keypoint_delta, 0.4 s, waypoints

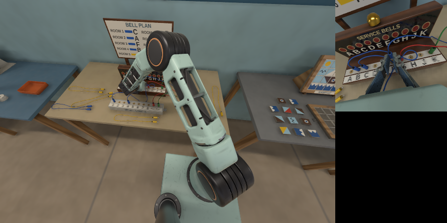R -184 593 639, 9 62 78, 99 1 -12, 13. Base. Camera 687, 0 84 55, 100 0 0

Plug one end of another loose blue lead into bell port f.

R504511499507497501482498504 B500500500
